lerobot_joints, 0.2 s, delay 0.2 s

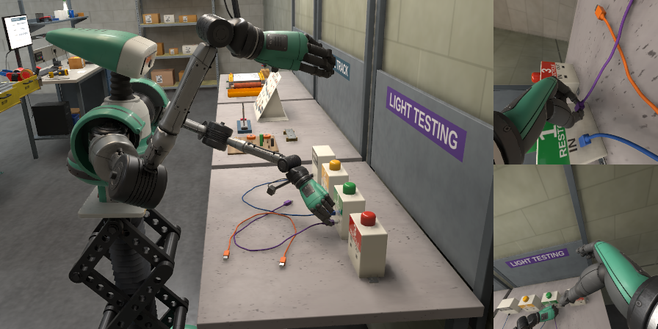R joints 84 67 -21 87 -90 82 -127, 493 -374 591, 38 72 -57, 92 -36 16, 96, tips 15 -12 123, 21 106 124, 4 106 125, -13 107 122, -28 104 102. L joints 63 13 -72 65 64 -33 -57, 627 -79 54, 62 -4 -78, 0 100 -5, 4, tips 16 -32 124, 17 -58 125, 7 -45 63, -10 -43 56, -22 -41 51. Torso joints 322. Base. Camera 350 -1302 733, 2 93 -36, 100 -4 -4
{"right_j1.pos": 84.0, "right_j2.pos": 67.5, "right_j3.pos": -20.7, "right_j4.pos": 86.9, "right_j5.pos": -90.3, "right_j6.pos": 81.9, "right_j7.pos": -127.1, "right_grip.pos": 100, "right_thumb_x.pos": 14.9, "right_thumb_y.pos": -12.0, "right_thumb_z.pos": 123.1, "right_index_x.pos": 21.1, "right_index_y.pos": 105.6, "right_index_z.pos": 124.2, "right_middle_x.pos": 3.9, "right_middle_y.pos": 106.3, "right_middle_z.pos": 125.3, "right_ring_x.pos": -12.5, "right_ring_y.pos": 106.7, "right_ring_z.pos": 121.6, "right_little_x.pos": -28.1, "right_little_y.pos": 104.4, "right_little_z.pos": 102.2, "left_j1.pos": 62.7, "left_j2.pos": 13.1, "left_j3.pos": -71.5, "left_j4.pos": 65.3, "left_j5.pos": 64.3, "left_j6.pos": -33.5, "left_j7.pos": -57.1, "left_grip.pos": 4, "left_thumb_x.pos": 16.2, "left_thumb_y.pos": -32.5, "left_thumb_z.pos": 123.6, "left_index_x.pos": 16.6, "left_index_y.pos": -58.0, "left_index_z.pos": 125.0, "left_middle_x.pos": 6.7, "left_middle_y.pos": -45.3, "left_middle_z.pos": 62.8, "left_ring_x.pos": -10.3, "left_ring_y.pos": -42.9, "left_ring_z.pos": 56.0, "left_little_x.pos": -22.1, "left_little_y.pos": -41.5, "left_little_z.pos": 50.6, "t1.pos": 321.8, "forward.pos": 0.0, "left.pos": 0.0, "turn_left.pos": 0.0}

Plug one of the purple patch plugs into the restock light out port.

{"right_j1.pos": 84.1, "right_j2.pos": 67.4, "right_j3.pos": -20.7, "right_j4.pos": 86.9, "right_j5.pos": -90.3, "right_j6.pos": 81.9, "right_j7.pos": -127.1, "right_grip.pos": 100, "right_thumb_x.pos": 14.9, "right_thumb_y.pos": -12.0, "right_thumb_z.pos": 123.1, "right_index_x.pos": 21.1, "right_index_y.pos": 105.6, "right_index_z.pos": 124.3, "right_middle_x.pos": 3.9, "right_middle_y.pos": 106.3, "right_middle_z.pos": 125.3, "right_ring_x.pos": -12.6, "right_ring_y.pos": 106.7, "right_ring_z.pos": 121.6, "right_little_x.pos": -28.1, "right_little_y.pos": 104.4, "right_little_z.pos": 102.2, "left_j1.pos": 63.6, "left_j2.pos": 11.7, "left_j3.pos": -71.3, "left_j4.pos": 62.0, "left_j5.pos": 68.1, "left_j6.pos": -34.2, "left_j7.pos": -62.7, "left_grip.pos": 0, "left_thumb_x.pos": 18.2, "left_thumb_y.pos": -47.1, "left_thumb_z.pos": 118.7, "left_index_x.pos": 18.4, "left_index_y.pos": -44.6, "left_index_z.pos": 119.8, "left_middle_x.pos": 6.7, "left_middle_y.pos": -45.2, "left_middle_z.pos": 62.7, "left_ring_x.pos": -10.4, "left_ring_y.pos": -43.2, "left_ring_z.pos": 55.9, "left_little_x.pos": -21.8, "left_little_y.pos": -41.5, "left_little_z.pos": 50.5, "t1.pos": 321.8, "forward.pos": 0.1, "left.pos": 0.0, "turn_left.pos": 0.0}
